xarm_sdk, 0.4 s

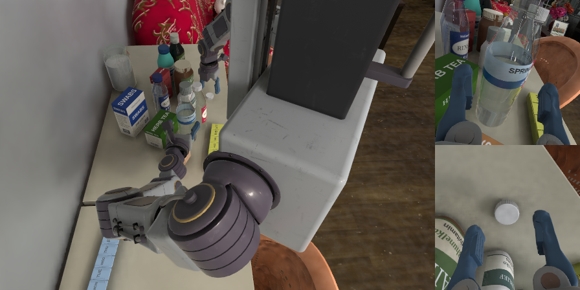R 431 -439 800, 0 0 -100, -100 -4 0, 54. L 366 -159 870, 40 -91 -6, -92 -40 0, 72. Base. Camera -40 362 1536, 31 -57 -76, -88 -48 0
right.set_servo_cartesian([431.2, -438.7, 799.5, 179.8, -0.1, -87.9])
right.set_gripper_position(637)
left.set_servo_cartesian([365.5, -159.1, 870.5, 179.5, -86.3, -65.8])
left.set_gripper_position(850)
base.move(0.0, 0.0, 0.0)

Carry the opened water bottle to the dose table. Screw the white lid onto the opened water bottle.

right.set_servo_cartesian([432.9, -437.9, 768.4, 180.0, -0.1, -87.9])
left.set_servo_cartesian([388.9, -208.8, 865.5, 178.9, -86.1, -64.9])
base.move(-0.2, 0.0, 0.0)
